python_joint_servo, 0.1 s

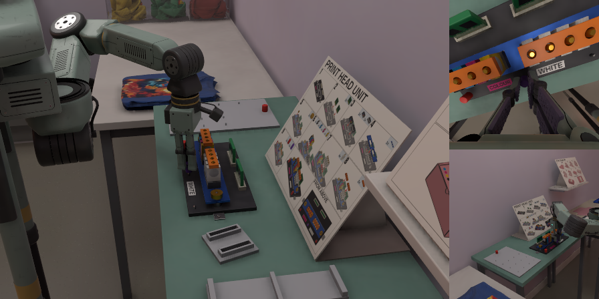R joints -82 107 70 143 64 87 -30, 497 23 51, 0 0 -100, -55 -83 0, 13. Torso joints 620. Base. Camera 182 -994 644, 33 82 -47, 93 -38 -1
arm.servo_j([-1.424, 1.872, 1.229, 2.490, 1.119, 1.527, -0.524])
arm.gripper.move(0.013)
torso.move(0.620)
base.move(0.000, 0.000, 0.000)

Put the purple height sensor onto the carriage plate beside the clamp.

arm.servo_j([-1.424, 1.868, 1.244, 2.497, 1.133, 1.519, -0.527])
arm.gripper.move(0.008)
